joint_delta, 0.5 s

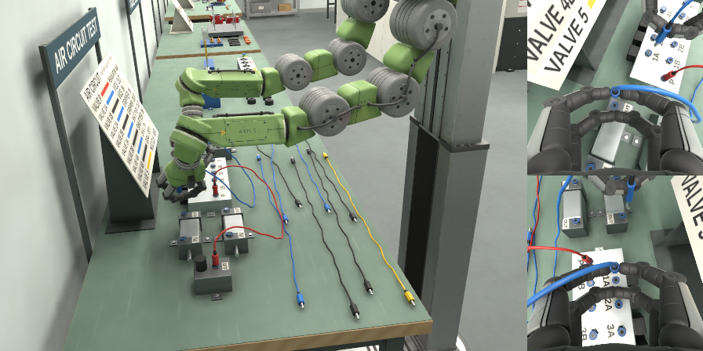R joints -7 19 49 29 67 -106 48, 630 8 106, 7 57 -82, 99 -12 0, 7, tips 18 -12 130, 18 12 131, -18 5 130, -18 -6 130. L joints 9 24 46 25 69 -108 45, 668 147 109, 18 -54 -82, -95 -32 0, 8, tips 19 11 130, 18 -12 130, -18 -5 131, -18 5 131. Torso joints 767. Base. Camera 613 1318 709, -12 -89 -44, -99 15 -4

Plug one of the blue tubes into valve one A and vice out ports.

R517499470500492523458493t500510495i501485491m500488493r500513493 L517499471501493520460492t500491494i503513492m500514491r500484489 B500500500
